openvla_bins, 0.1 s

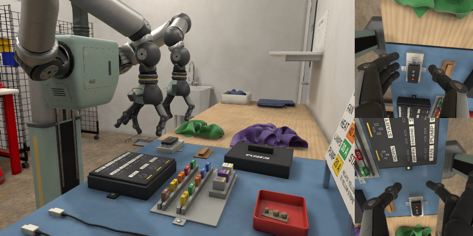R -91 38 836, -1 98 20, -93 -9 37, 51, tips 0 -35 145, 23 102 129, 0 33 147, -23 103 129. L 0 -7 1060, -5 97 22, 93 12 -35, 60, tips 0 40 145, 23 -38 147, 0 -38 147, -23 -38 147. Base. Camera 324, 1 -98 -20

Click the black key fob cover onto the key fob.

done
